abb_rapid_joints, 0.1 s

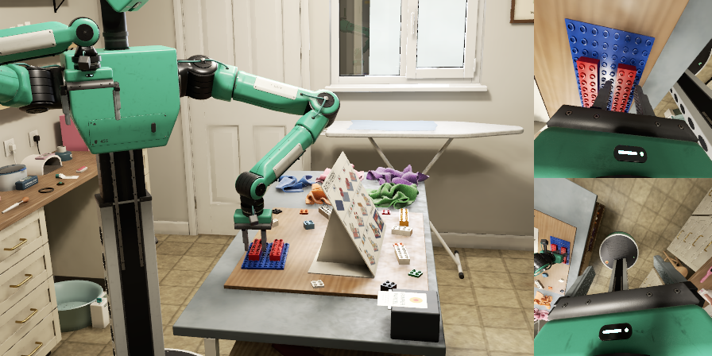R joints 111 41 -83 126 -65 97 -93, 404 -131 1348, 0 0 -100, 0 -100 0, 110. L joints 58 63 -106 121 -123 70 38, 331 316 891, -15 8 -99, -49 -87 0, 42. Torso joints 830. Base. Camera 1979 -308 1604, -89 36 -27, 39 92 -3
T_ROB_R: MoveAbsJ [110.6,40.8,-82.9,125.6,-65.2,97.1,-92.6], vmax, fine, tool0;
T_ROB_R: g_MoveTo 110.0;
T_ROB_L: MoveAbsJ [58.0,62.9,-105.8,121.3,-122.6,70.2,38.3], vmax, fine, tool0;
T_ROB_L: g_MoveTo 41.9;
Set_torso [829.6];
Set_base [0.0,0.0,0.0];

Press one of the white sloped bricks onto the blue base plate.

T_ROB_R: MoveAbsJ [110.6,40.8,-82.9,125.7,-65.2,97.1,-92.5], vmax, fine, tool0;
T_ROB_L: MoveAbsJ [58.3,66.1,-105.8,123.9,-122.8,70.5,37.4], vmax, fine, tool0;
